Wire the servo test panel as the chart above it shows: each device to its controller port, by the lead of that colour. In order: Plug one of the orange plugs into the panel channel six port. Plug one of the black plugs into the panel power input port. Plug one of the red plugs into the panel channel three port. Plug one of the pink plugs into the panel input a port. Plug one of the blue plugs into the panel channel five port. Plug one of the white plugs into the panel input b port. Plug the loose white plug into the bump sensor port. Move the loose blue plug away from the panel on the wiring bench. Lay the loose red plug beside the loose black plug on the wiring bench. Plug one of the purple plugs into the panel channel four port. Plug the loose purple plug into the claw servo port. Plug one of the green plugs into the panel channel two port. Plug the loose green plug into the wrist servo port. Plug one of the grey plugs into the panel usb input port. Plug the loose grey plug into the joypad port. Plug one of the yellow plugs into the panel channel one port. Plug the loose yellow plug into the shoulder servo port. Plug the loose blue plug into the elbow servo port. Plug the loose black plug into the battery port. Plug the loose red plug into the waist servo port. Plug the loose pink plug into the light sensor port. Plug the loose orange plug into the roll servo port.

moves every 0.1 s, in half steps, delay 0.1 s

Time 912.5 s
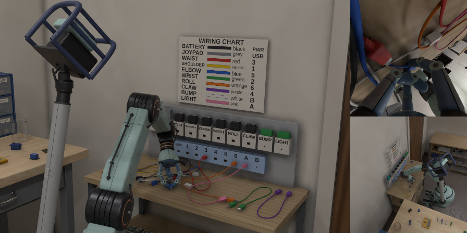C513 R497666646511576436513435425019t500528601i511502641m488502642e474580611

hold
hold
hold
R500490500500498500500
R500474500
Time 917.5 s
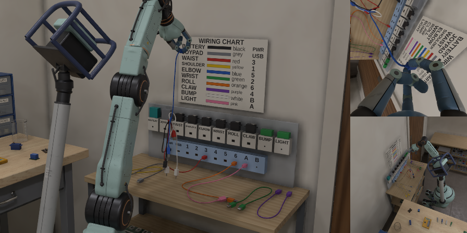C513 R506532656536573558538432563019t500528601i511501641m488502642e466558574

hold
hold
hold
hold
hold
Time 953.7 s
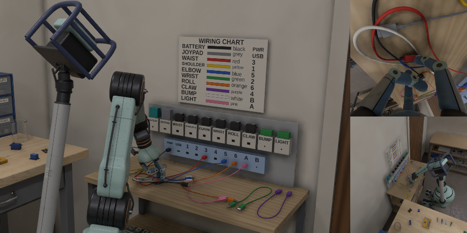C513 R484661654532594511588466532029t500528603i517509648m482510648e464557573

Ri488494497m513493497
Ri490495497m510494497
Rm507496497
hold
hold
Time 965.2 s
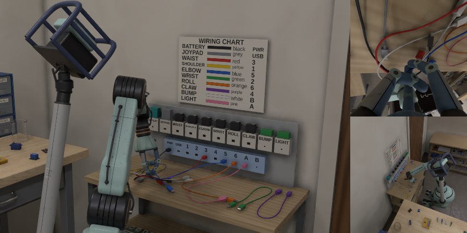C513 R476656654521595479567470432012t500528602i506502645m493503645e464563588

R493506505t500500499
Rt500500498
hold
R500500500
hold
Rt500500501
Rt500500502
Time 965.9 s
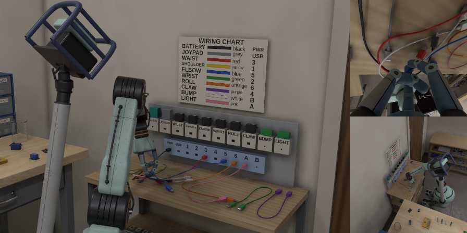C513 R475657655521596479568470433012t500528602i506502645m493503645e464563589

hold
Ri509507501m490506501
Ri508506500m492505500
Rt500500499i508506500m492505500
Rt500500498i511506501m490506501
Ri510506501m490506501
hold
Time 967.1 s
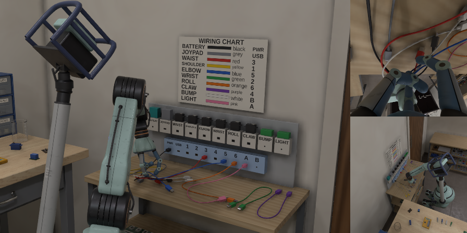C513 R475657655521596479568470433038t500528602i523513646m478513646e464563589

R500490500
R500478500501498498500
R500468500
R500460497
R502454494
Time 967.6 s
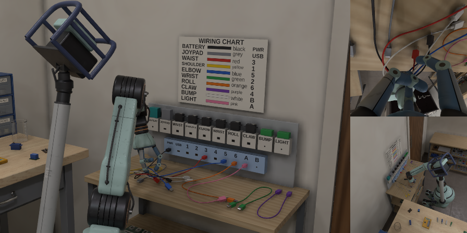C513 R476650655521596480568471433038t500528602i523513646m477513646e464562586

R506452490
R510450485
R510452482
R509460484
R506472490
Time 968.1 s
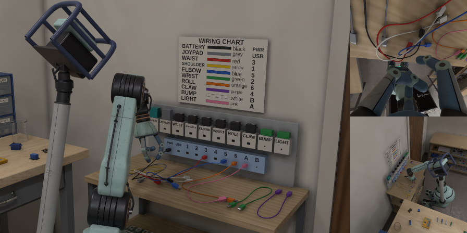C513 R478637651521596480568471433039t500528602i523513646m477513646e464559579

R504486495
R501496498
hold
R500500500
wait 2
R504502501498494499500
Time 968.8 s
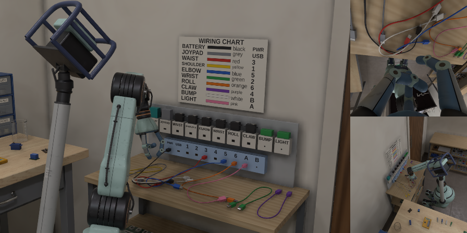C513 R478636650521596480568470433039t500528602i523513646m477513646e464559578

R510502504498486499500
R512504505498482499500
R513504503497480497500
R513506503497478497500
R512506505497478497500
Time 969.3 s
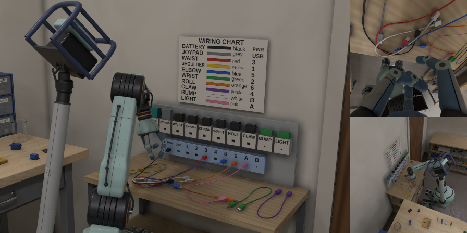C513 R481636651525595481576468443038t500528602i523513646m477513646e464559578

R513504503498478496500
R515506505500476497500
R515506505500476497500
R516504503498476496500
R516504503498476496500
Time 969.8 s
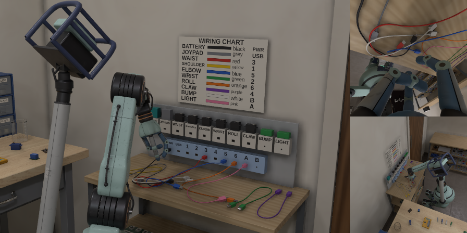C513 R485638653532594486586465463038t500528602i523513646m477513646e464558577

R516504503500476497500
R515506505500476497500
R516506503498476496500
R516506503498478496500
R516504503501478496500
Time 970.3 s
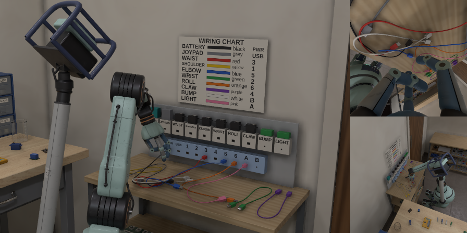C513 R490639654538592493591461484039t500528602i523513646m477513646e464558575

R516504503501476496500
R516504503501476496500
R515506505500476497500
R516506503500476497500
R519506503501476496500
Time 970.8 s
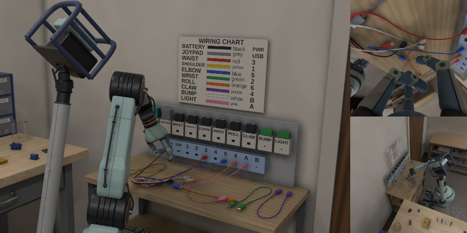C513 R494641655541591501591459502039t500528602i523513646m477513646e464557572

R516504503501476496500
R516504503501476496500
R517504504501476496500
R519506503501476496500
R517506502501476496500
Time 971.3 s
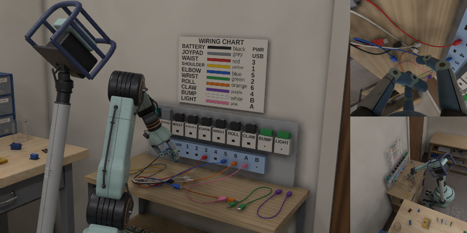C513 R499642657544589512586455524038t500528602i523513646m477513646e464556568

R517506502501476496500
R517504504503476497500
R517504504503476497500
R519504503503476497500
R519506503503478497500
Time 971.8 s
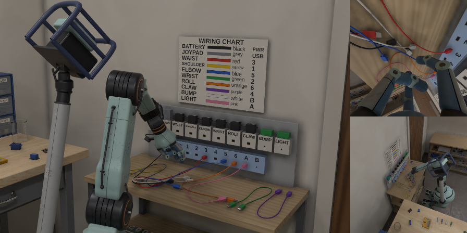C513 R503643658543588522577452541039t500528602i523513646m477513646e464555565

R517506504503478497500
R517508504503478497500
R519508506503480497500
R522516514503482497500
R523524520501484498500
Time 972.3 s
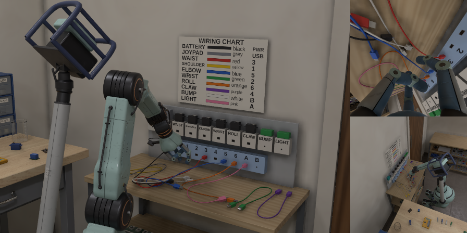C513 R509646660539586534565448556039t500528602i523513646m477513646e463555564

R518524518500490500500
R511516515
R505508507
R502504501501500498500
R500500500
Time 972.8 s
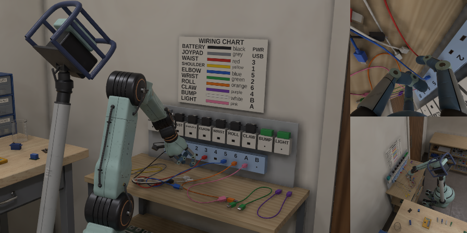C513 R512650664537586536561448559038t500528602i523513646m477513646e464556568

hold
hold
hold
hold
Ri491495501m509495501
Ri492495501m508495501
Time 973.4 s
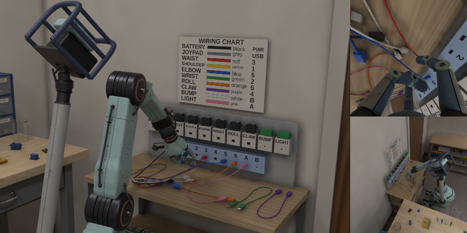C513 R512650664538585536561448559037t500528602i522513646m478513647e464556568

Ri492495501m508495501
Ri491494499m510494499
Ri492496499
hold
hold
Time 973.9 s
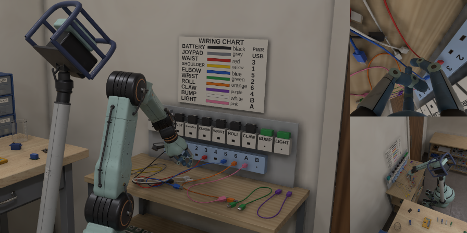C513 R512650664538585536561448559018t500528602i510506647m491505647e464556568

hold
hold
hold
R499510507496504505500
R497520513492510509500t500500498
R497530513492510509500
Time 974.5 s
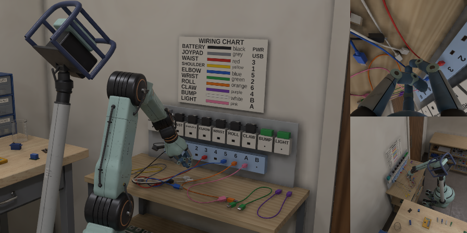C513 R512652665536587532565451558016t500528602i508505646m492505646e466557572

R496532510495508506500
R499532504
R500530503
R500526500t500500501
R498518499
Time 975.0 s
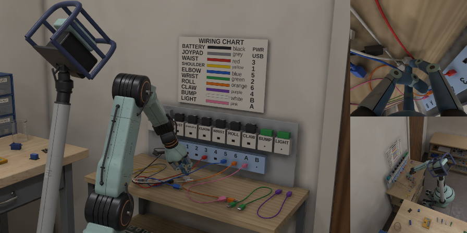C513 R511661666535589529568455557016t500528600i508505646m492505646e468559578

R498512499t500500502
R500504500
Rm500500501
Rt500500498m499500501
Ri508504501m492505501
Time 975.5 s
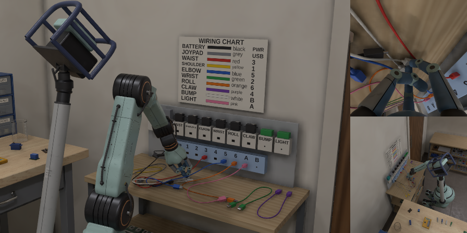C513 R511662666535589529568455557016t500528602i508505646m492505647e468559578

Ri508504499m492505499
Ri508504499m492505499
Rt500500501i510505500m492504499
Ri508505501m490505500
Rt500500502m493504501
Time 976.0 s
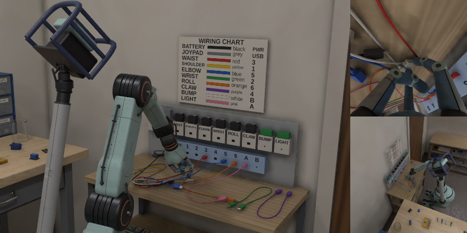C513 R511662666535589529568455557033t500528601i520511646m481511646e468559578

hold
hold
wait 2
R500496500
R500490500
R500488500
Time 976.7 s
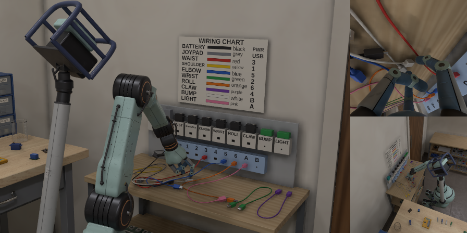C513 R511661666535589529568455557038t500529602i522513647m477513647e468559578

R500490500
R500494500
hold
hold
hold
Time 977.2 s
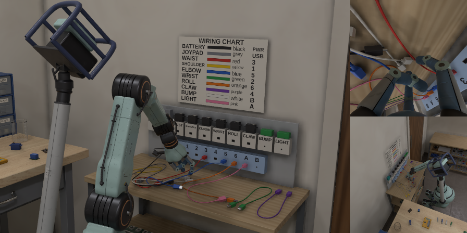C513 R511659666535589529568455557038t500529602i523513647m477513647e467559577

Ri492495501
hold
Ri492495501
Ri490494499
hold
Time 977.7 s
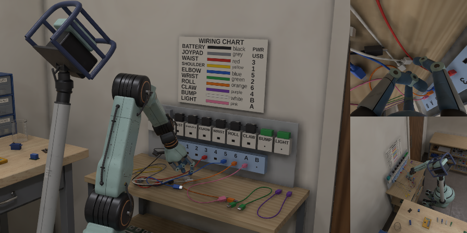C513 R511659666535589529568455557033t500528602i515509648m477513647e467559577

hold
hold
hold
hold
R500508500
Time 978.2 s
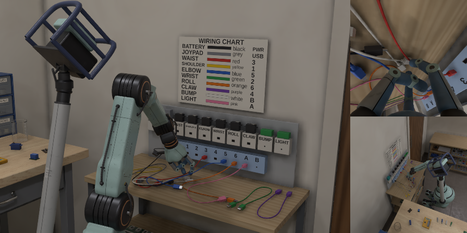C513 R511659666535589529568455557027t500528602i509505647m477513647e467559577

R498514499
R500518497
R500516497
R498510499
hold
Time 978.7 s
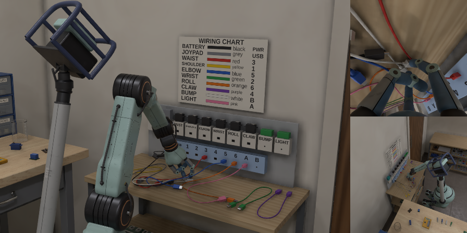C513 R511663666535589529568455557028t500529602i508505647m477514647e468559578

Rm500499500
Rm501498499
Ri508505499m501497499
Rm501496499
Ri508505499
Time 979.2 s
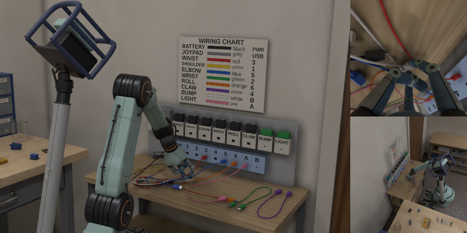C513 R511663666535589529568455557029t500529602i511506646m477513646e468559578

Ri510506501m501496500
Rm500497501
Ri506503501m500498501
Rm499499501
Rm498500501
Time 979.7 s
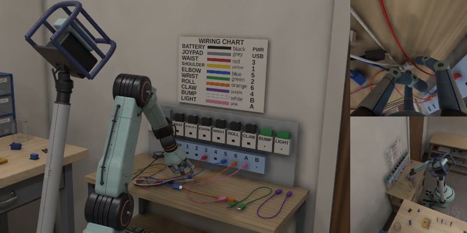C513 R511663666535589529568454557037t500528602i522513647m478512647e468559578

Rm498501501
Rm497502500
Rm497503500
Rm496503499
hold
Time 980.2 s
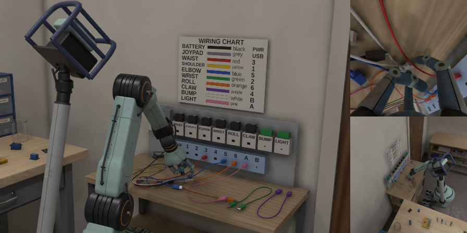C513 R511663666535589529568455557039t500529602i523513647m476514647e468559578

Rm499500500
R499494502m502499500
R495486503
R489478506m502498500
R488474508
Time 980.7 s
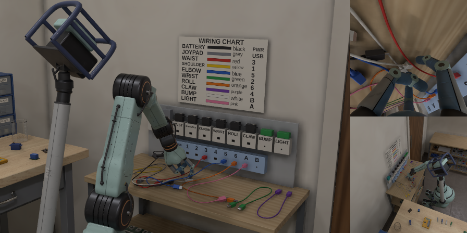C513 R510661666535589529568455557039t500529602i523513647m476514646e467559577

R487470510
R487466510
R488470508
R492476506
R495486503
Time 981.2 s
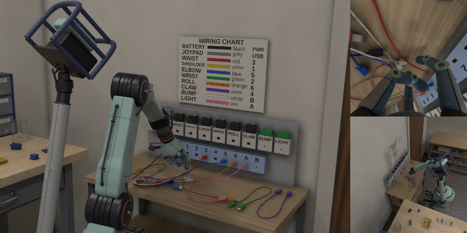C513 R507653668535589529568454557038t500528602i523513647m477513646e466558575

hold
hold
hold
Ri496497500m505497500
Ri492495501m508496501
Rm508496501
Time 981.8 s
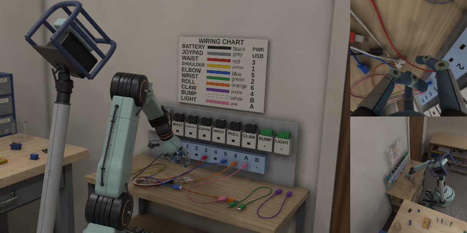C513 R506652668535589529568455557036t500528602i521512647m478512646e466558575

Ri491495500m508496501
Ri491495499m509495499
hold
Rm505497499
hold
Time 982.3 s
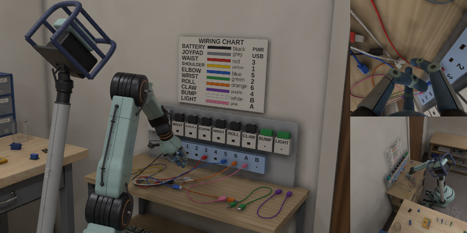C513 R506652668535589529568455557018t500529602i510505647m490506647e466558575

hold
hold
hold
R513502500499498502500
R526502501499492502500t500500498
R537504500499488502500
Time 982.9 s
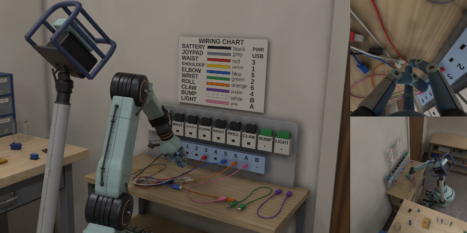C513 R508652669534589529568455558016t500528602i508505647m491505647e466558575

R540506500499488502500
R540508500499488502500
R538512501500490500500
R533522505t500500501
R526530507t500500502
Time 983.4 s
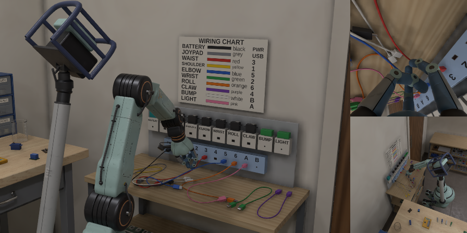C513 R518655669530590532562456566016t500528600i508505647m491505647e469560579

R516532506
R507532504500500500500
R502532504
R495530506t500500498
R482520511
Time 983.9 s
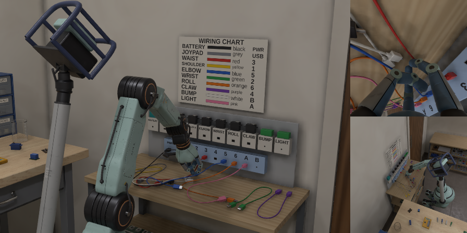C513 R521664671530590532562457566016t500528602i508505647m491505647e472562584

R472508518
R466502521
R463502521
R462502523t500500501i501500500
R463502521t500500502i502500500
